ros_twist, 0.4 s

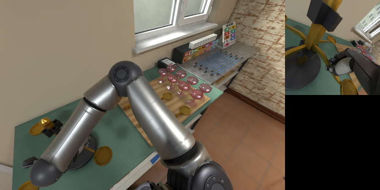R 414 51 147, 21 8 -97, 67 -74 8, 2, tips 14 30 104, 18 45 106, 3 44 105, -11 41 103. Base. Head -37 46. Camera 115 -49 637, 56 -42 -72, -60 -80 0

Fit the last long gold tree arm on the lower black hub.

twist: {linear: {x: 0.000, y: 0.002, z: -0.020}, angular: {x: -0.03, y: 0.03, z: 0.00}}
gripper: {position: 0.000}
thumb: {thumb_x: 0.000, thumb_y: 0.000, thumb_z: 0.000}
index: {index_x: 0.000, index_y: 0.000, index_z: 0.000}
middle: {middle_x: 0.000, middle_y: 0.000, middle_z: 0.000}
ring: {ring_x: 0.000, ring_y: 0.000, ring_z: 0.000}
cmd_vel: {linear: {x: 0.000, y: 0.000}, angular: {z: 0.000}}
head: {pan: 0.00, tilt: 0.00}
